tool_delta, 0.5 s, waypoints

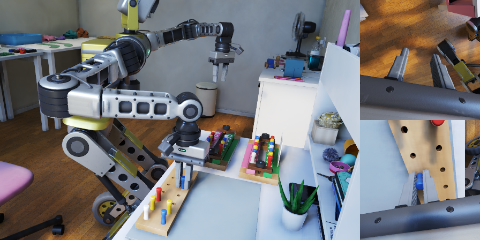R 31 415 643, 0 100 0, -93 0 36, 12. L 190 266 1260, 0 100 0, -81 0 -58, 39. Base. Camera 448, 2 35 94, 100 -5 0

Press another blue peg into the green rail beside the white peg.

R486497462500500500489 B500500500
